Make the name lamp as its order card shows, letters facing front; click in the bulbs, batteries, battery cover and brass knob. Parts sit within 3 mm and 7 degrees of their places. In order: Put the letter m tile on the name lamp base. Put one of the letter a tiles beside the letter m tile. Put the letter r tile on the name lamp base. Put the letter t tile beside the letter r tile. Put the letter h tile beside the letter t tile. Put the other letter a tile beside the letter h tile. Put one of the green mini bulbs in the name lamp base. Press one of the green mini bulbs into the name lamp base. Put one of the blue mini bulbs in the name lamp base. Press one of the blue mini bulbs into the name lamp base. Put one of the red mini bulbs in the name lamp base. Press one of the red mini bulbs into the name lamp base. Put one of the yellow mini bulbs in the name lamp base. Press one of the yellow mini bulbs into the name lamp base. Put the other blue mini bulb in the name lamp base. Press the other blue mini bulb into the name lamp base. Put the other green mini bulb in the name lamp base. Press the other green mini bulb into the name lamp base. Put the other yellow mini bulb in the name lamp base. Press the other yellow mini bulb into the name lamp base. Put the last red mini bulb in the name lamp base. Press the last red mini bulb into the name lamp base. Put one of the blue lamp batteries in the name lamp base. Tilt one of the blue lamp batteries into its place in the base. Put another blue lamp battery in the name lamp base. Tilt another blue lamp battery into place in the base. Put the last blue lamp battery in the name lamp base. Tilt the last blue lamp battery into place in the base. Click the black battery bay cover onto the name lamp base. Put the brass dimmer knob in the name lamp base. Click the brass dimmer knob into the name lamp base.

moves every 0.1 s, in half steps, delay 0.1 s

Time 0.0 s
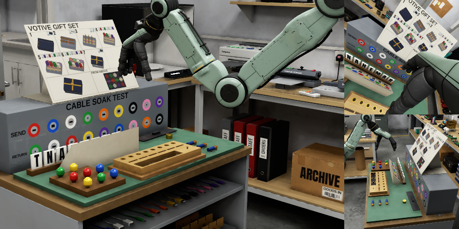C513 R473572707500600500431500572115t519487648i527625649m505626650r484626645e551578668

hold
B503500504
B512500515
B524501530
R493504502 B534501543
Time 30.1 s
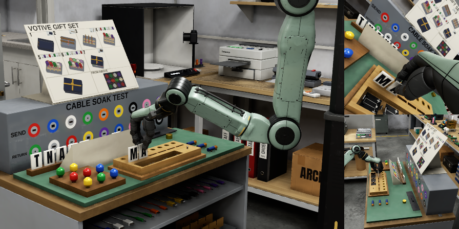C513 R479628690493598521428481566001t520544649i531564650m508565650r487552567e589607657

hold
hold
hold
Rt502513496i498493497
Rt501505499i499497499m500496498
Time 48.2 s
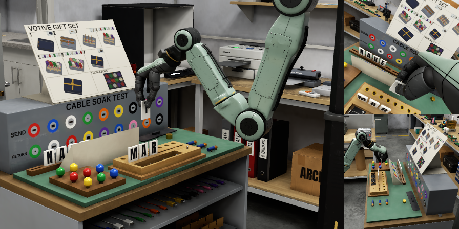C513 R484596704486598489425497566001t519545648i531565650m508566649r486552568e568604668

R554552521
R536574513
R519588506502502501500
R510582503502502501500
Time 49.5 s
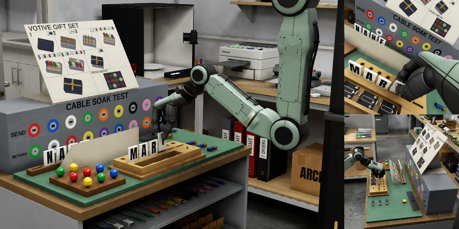C513 R495625708486598489426497567001t519545648i531565650m508566649r486552568e594607655

R502500501499504504500
R502504501
R500508500
R500512500500502500500
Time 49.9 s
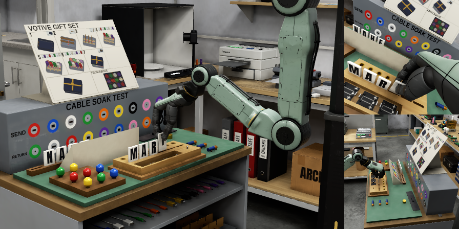C513 R496625708484598489427496568001t519545648i531565650m508566649r486552568e595607655

R500512500
R501510498
R500510500
R500510500
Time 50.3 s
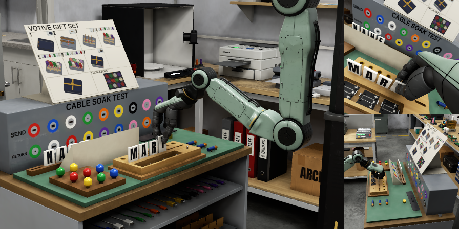C513 R496628708484598489428496569001t519545648i531565650m508566649r486552568e596607654

R500510500
R500506500
R500502500
hold
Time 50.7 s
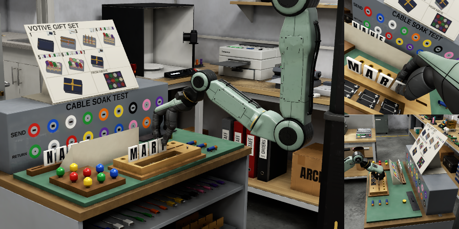C513 R495629708484598489427496569001t519545648i531565650m508566649r486552568e597607654

hold
Rt501509497i499495498m499495498
Rt500502500i500499500m500499500
Rt500499500i500501500m500501500
hold
Ri500501500m500501500
Rt500499500i500501500m500501500
Rt500497500i500504500m500504500
Rt500492500i500509500m500508500r500498504
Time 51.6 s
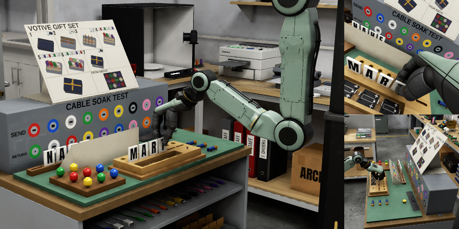C513 R495630708484598489428496569005t519543649i531567650m508567650r486552568e597607654

Rt501494500r501497507
Rt501497500r501497508
Rr500499507
Rr500500505
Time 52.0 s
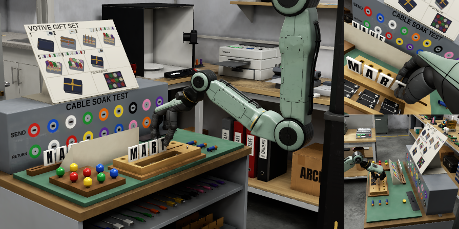C513 R495630708484598489428496569019t519536649i531575650m508575650r487549574e597607654

R500494500r500500503
R500476500
R496458499
R488452498
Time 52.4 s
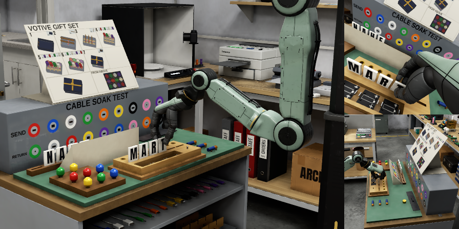C513 R495627708484598489428496569019t520537649i531576650m508575650r487548579e596607654

R471454498
R442460497501500496500
R416470494504498493500
R398482492504498493500
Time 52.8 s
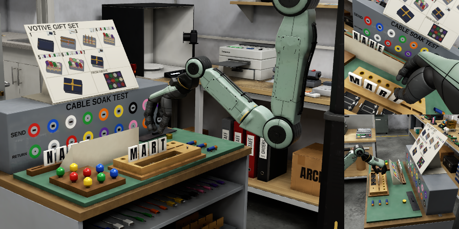C513 R489617707485598490428496569019t520537649i531576650m508575650r487548579e586607660

R390490490504500493500
R388494489504500493500
R388498491506500495500
R388504491506500495500
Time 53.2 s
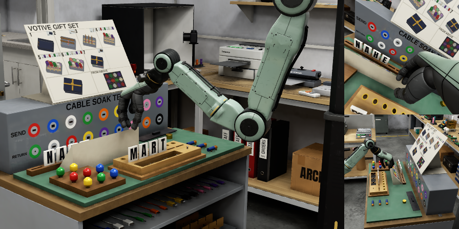C513 R465615705491599493427499568019t520537649i531576650m508575650r487548579e564603667

R388508489506500495500
R388512491506498495500
R393516493506498495500
R402522492506500495500
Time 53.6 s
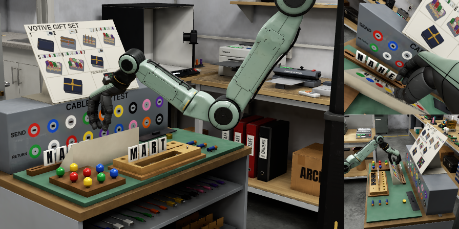C513 R440616704497600496426500568019t520537649i531576650m508575650r487548579e544594669

R414528493505500497500
R437538496
R457546497502500501500
R479546500
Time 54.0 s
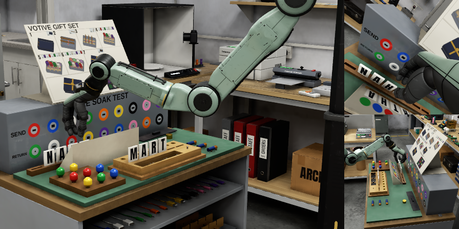C513 R422622702501600499426501567019t520537649i531576650m508575650r487548579e529584669

R496542501
R503538503
R503532503
R502520501
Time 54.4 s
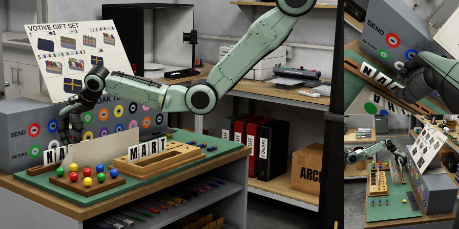C513 R419631702501600500426501568019t520537649i531576650m508575650r487548579e528583669

hold
hold
hold
Rt500503500i500496500m500497500
Rt500505500i500494500m500495500
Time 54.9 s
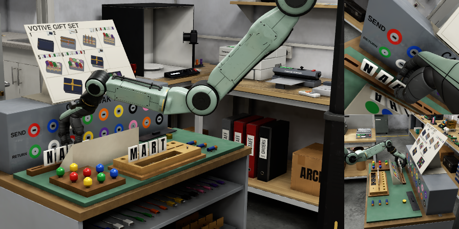C513 R419634702500600500426500568019t520537649i531576650m508575650r487548579e528584669

Ri500494500
Rt500504500i500494499m500495500
Rt500504500i500494499m500495500
Rt500504500i500494500m500495500
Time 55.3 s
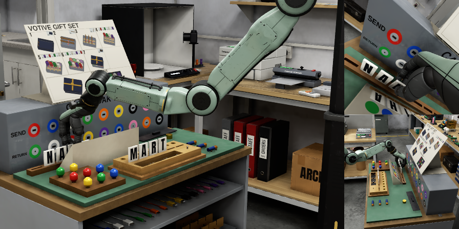C513 R419634702500600500426500568008t520542649i531569650m508570650r487548579e529584669

Rt500504500m500495500
Rt500502499i499499499m500499499
Rt500508497i499497498m499497498r500500499
Rt501514495i498495497m499495497r500500496
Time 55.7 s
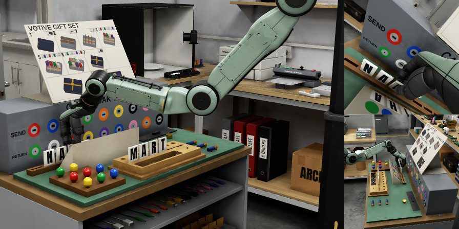C513 R419634702500600500426500568003t520543649i531565651m508566650r487548579e529584669

R500492500t501515495i498493497m499494497
R500474500m500493497r500500496
R500456500r500500497
R500446500r500500497
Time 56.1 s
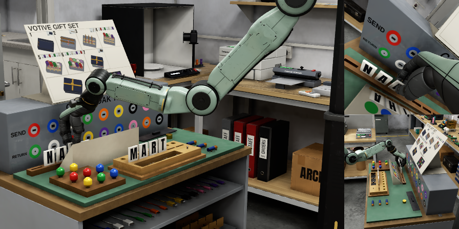C513 R419631702500600500426500568001t519545648i530565650m508566649r487548575e528584669

R500434500500500500500m499494497r500501497
R502416501
R504404501501500502500r500501497
R510398503503500505500
